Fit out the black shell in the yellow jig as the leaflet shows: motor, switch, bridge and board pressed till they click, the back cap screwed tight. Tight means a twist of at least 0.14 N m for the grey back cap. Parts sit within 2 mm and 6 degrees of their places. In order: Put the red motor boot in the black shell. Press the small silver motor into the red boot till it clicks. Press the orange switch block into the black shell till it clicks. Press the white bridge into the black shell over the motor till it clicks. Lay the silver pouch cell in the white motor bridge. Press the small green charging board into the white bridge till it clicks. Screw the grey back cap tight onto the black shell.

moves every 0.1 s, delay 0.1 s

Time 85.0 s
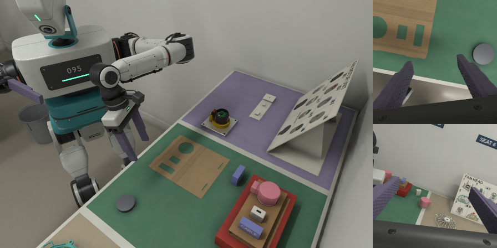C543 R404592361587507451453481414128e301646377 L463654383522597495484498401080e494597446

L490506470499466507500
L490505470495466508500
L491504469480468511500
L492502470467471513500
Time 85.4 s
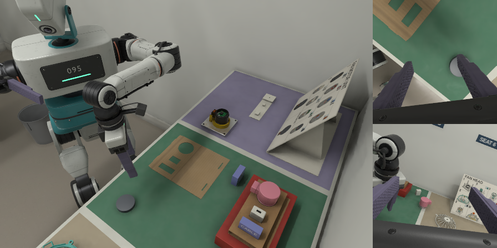C543 R403592361587507451453481414128e301646377 L459657370512599492535488407080e488600440

L494500480473480511500e530515521
L495500489487489507500e514511510
L497501492494493504500
L499501493495494503500
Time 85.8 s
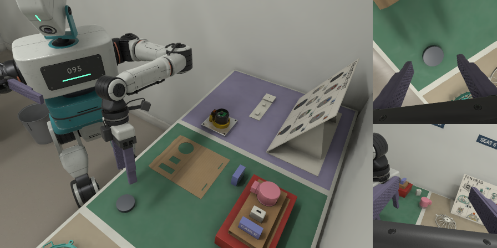C543 R403592361587507451453481414128e301646377 L457657363505595468557471423080e496604445

L499501494495494503500
L497501494496494503500e502512499
L497501493496494503500e501526495
Re500500500 L494501492495495503500e495549488
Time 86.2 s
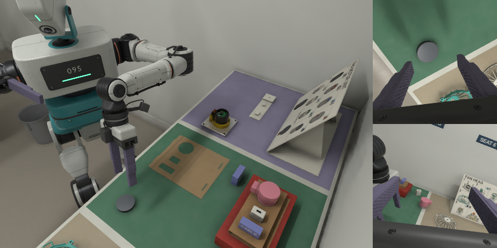C543 R403592361587507451453481414128e301646377 L456657360504593462565469431080e497610445

L497503492496493503500e485567484
L500519490503487506500e474556480
L500534486511483507500e465536478
L498532490516489505500
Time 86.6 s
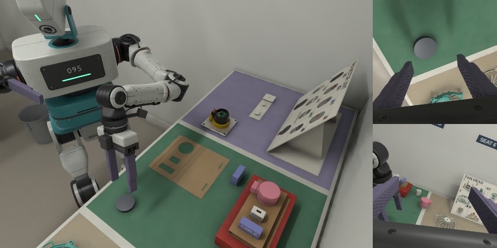C543 R404592361587507451453481414128e301645377 L455665356503594467579478442080e487632437

L498522496518496502500
L499515499518499501500
L499514500518499501500
L500511500513500501500
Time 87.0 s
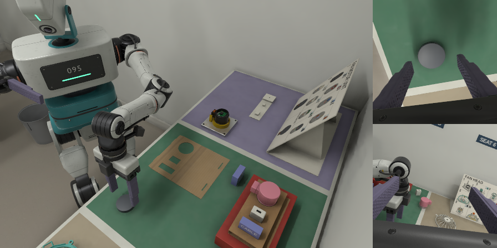C543 R404592361587507451453481414128e301646377 L454673355500600495582497442080e473627428

L500506500505500500500
L501503500
hold
L500501500500500500500
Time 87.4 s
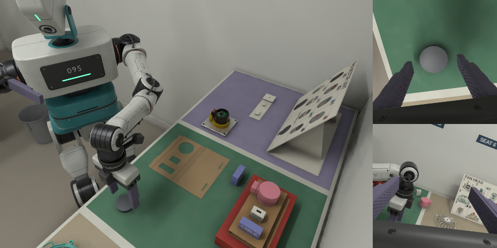C543 R404592361587507451453481414128e301646377 L454675355500600500582500442080e469625426

L500500500
hold
hold
L499508500
L498516500
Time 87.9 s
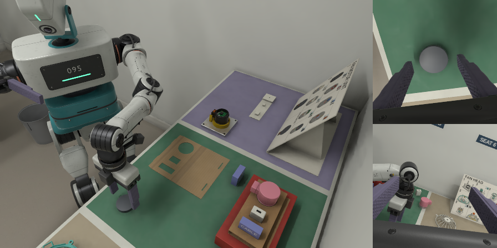C543 R403592361587507451453481414128e301646377 L454676355500600500581500442080e469626426

L498517501
L499512501
L500506500
hold
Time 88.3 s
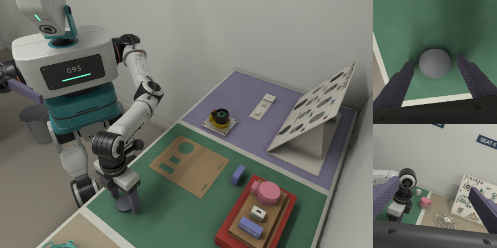C543 R404592361587507451453481414128e301646377 L454681355500600500582500442080e470629427

hold
L500500500500500500471
hold
hold
hold
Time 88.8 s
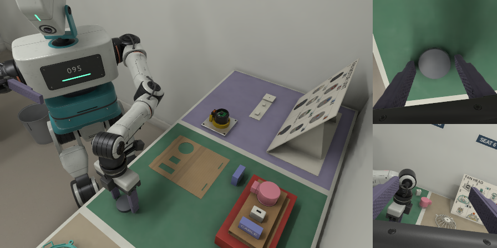C543 R404592361587507451453481414128e301646377 L454682355500600500582500442059e470629427

hold
hold
L500500500500500500491
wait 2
L500485500
L500469500
L500455500
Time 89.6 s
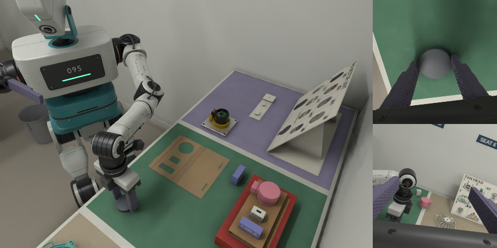C543 R404592361587507451453481414128e301646377 L454677355500600500582500442059e469625426

L501447501
L507443505500498500500
L517447511500497500500
L533463519500495500500
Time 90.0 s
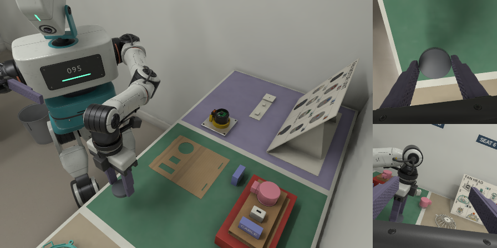C543 R403592361587507451453481414128e301646377 L456654356500600500583500444059e469611427

L544480527501493500500e542492520
L550493531501491500500e550496527
L552498532501491500500e548498532
L552500533501492501500e544498535
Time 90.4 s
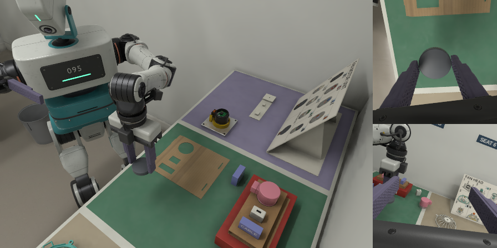C543 R404592361587507451453481414128e301646377 L475646368501600499588499453059e489610438

L551500534501492501500e540490538
L549500536501491500500e536483543
L547500539500491500500e533481547
L544500542500491500500e528481549
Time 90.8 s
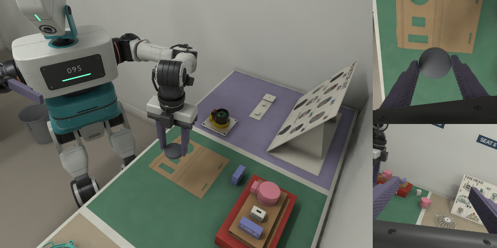C543 R404592361587507451453481414128e301646377 L497646383500600500594500465059e505604457

L541500545501492500500e522480550
L537500547501492500500e517480552
L534500550500492500500e515487552
L531500552500492501500e514500551
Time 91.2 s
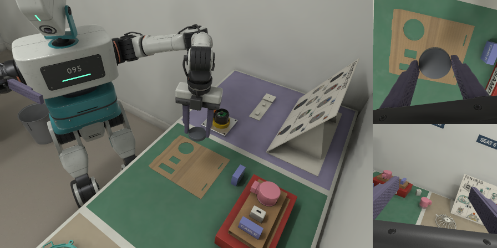C543 R404592361587507451453481414128e301646377 L515646403500600500597500477059e514596480

L529500553501492501500e511507548
L529499553501493500500e508509546
L529500553501493500500
L528502553501492500500
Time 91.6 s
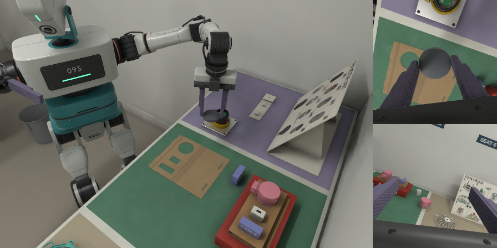C543 R404592361587507451453481414128e301646377 L527646427500600499599500488059e518601501

L527506550501492500500
L522518540501495499500
L515530528501496500500
L508534515
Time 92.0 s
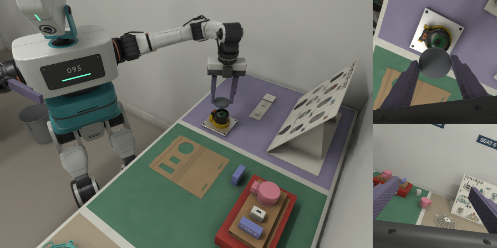C543 R404592361587507451453481414128e301646377 L538652446500600500600500498059e518609516

L503529506
L501518501
L500508500
hold
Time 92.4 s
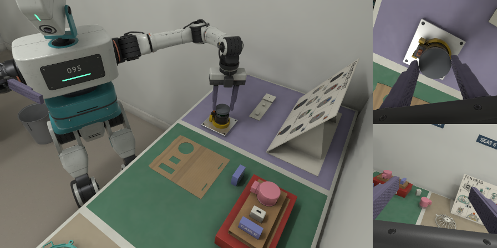C543 R404592361587507451453481414128e301646377 L539662449499600500600501499059e517611519

hold
hold
L500501499
L500502498
L500504498500501499500
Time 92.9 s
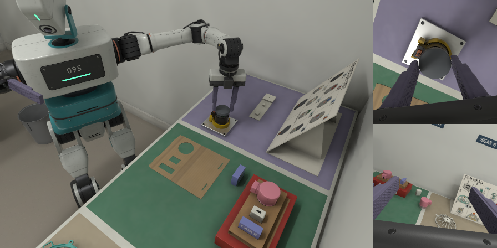C543 R404592361587507451453481414128e301646377 L539663449499600500600501499059e517612519

L500505499
L500505500500500500500
L500504500
L500504500
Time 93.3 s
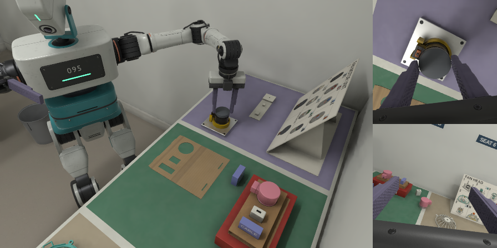C543 R404592361587507451453481414128e301646377 L539665448500600500600500499059e518612519

L500505500
L500500500
hold
hold
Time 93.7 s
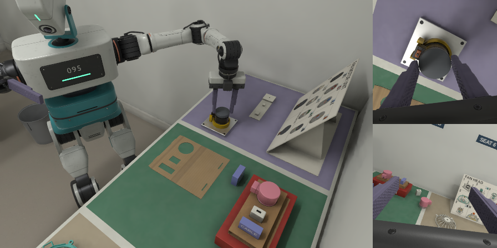C543 R404592361587507451453481414128e301646377 L539665448500600500600500499059e517612519

hold
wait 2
L500500500500502500500
L500501500500514500500
L500501500500527500500
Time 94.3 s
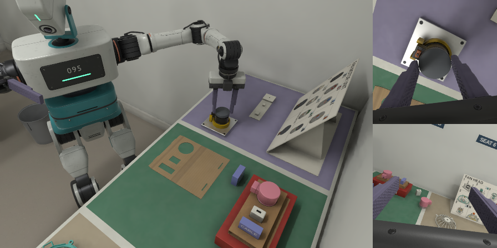C543 R403592361587507451453481414128e301646377 L539665448500600500600500490059e518612519

L500501500500540500500
L500501500500549500500
L500501500500553500500
L500501500500554500500
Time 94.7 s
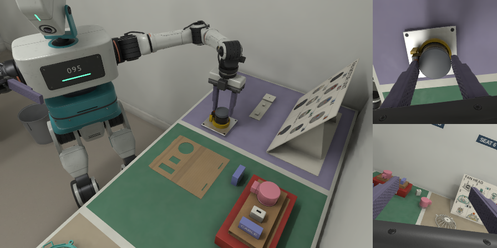C543 R403592361587507451453481414128e301646377 L539665448500600500570500429059e518613519

L500501500500554500500
L500501500500554500500e499498502
L500501500500554500500
L500501500500553500500
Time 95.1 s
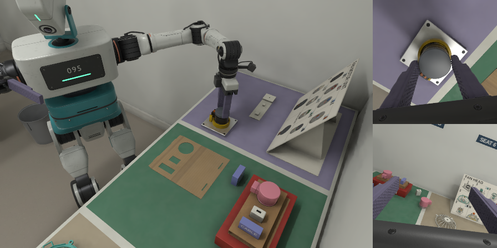C543 R403592361587507451453481414128e301646377 L539665448500600500496500400059e518612519

L500501500500553500500
L500501500500554500500
L500501500500554500500
L500501500500554500500
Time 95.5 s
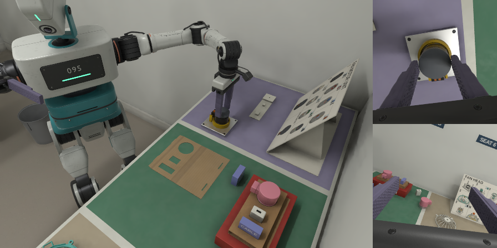C543 R403592361587507451453481414128e301646377 L539665448500600500425500434059e518613519

L500501500500554500500e499497502
L500501500500554500500
L500501500500554500500
L500501501501553500500
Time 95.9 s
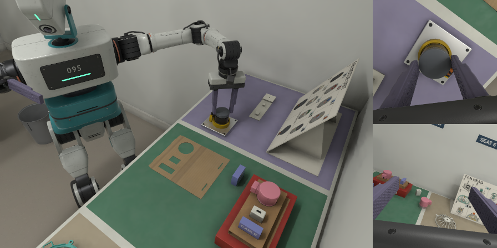C543 R403592361587507451453481414128e301646377 L539665448500600500400500510059e517613519

L500501501501553500500
L500501500500554500500
L500501500500554501500
L501501500500554500500
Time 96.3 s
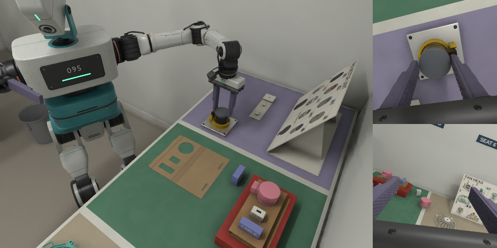C543 R403592361587507451453481414128e301646377 L539665448500600500438500579059e518613519

L501501500500554500500e500499499
L501501500500553500500
L500501500500553500500
L500501500500554500500
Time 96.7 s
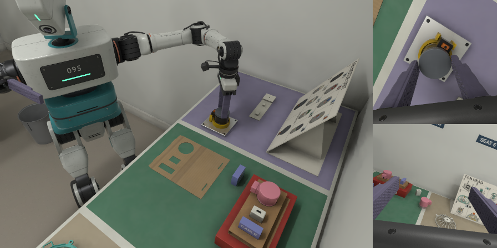C543 R403592361587507451453481414128e301646377 L539666448500600500514500599059e518613519

L500501500500554500500
L500501500500552500500e500498499
L500501500500545500500
L500501500500535500500
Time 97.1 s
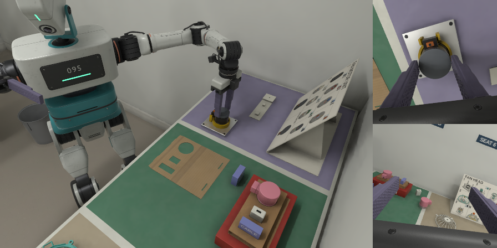C543 R403592361587507451453481414128e301646377 L539666448500600500579500562059e518613519

L500501500500519500500
L500501500500506500500
hold
hold
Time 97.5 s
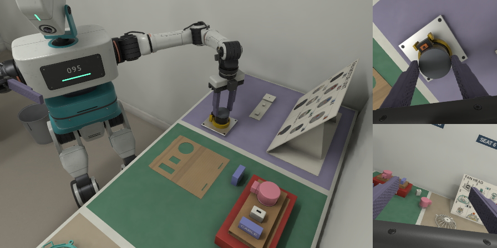C543 R403592361587507451453481414128e301646377 L539666448500600500588500547059e518613519

L500501500500500500515
L500501500500500500510
hold
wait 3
L501498500500492500500
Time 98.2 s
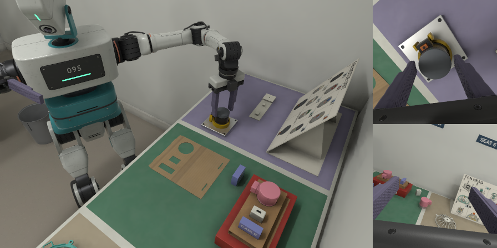C543 R404592361587507451453481414128e301646377 L539666448500600500588500547069e518613519

L501497500500478500500
L500496500500464500500
L500497500500452500500
L500498500500445500500e500498499
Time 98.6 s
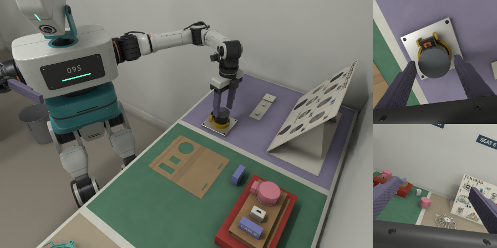C543 R404592361587507451453481414128e301646377 L539665448500600500563500578069e518613518

L500499500500442500500
L500500500500442500500
L500500500500442500500
L500500500500442500500e499496501
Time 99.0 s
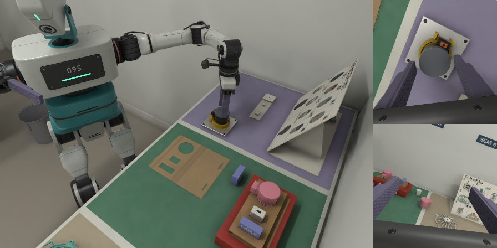C543 R404592361587507451453481414128e301646377 L539664448500600500481500598069e518613518

L500500500500443500500
L499500500500443500500
L500501500500442500500
L500500500500442500500
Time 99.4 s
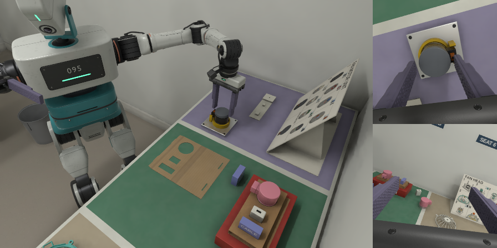C543 R404592361587507451453481414128e301646377 L539664448500600500413500548069e518612518

L500500500500442500500
L500500500500443500500
L500500500500443500500
L500500500500442500500e499497502
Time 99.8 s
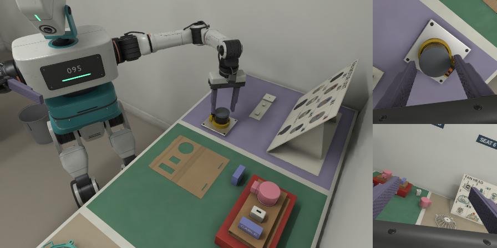C543 R404592361587507451453481414128e301646377 L539664448500600500407500464069e518613518

L500500500500442500500
L500499499500443499500
L500500500500443500500
L500500500500442500500
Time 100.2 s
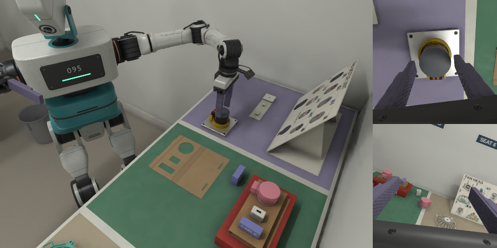C543 R404592361587507451453481414128e301646377 L539664448500600500467500406069e518612519

L500500500500442500500
L500500500500443500500
L500501500500443500500e500498499
L500500500500442500500
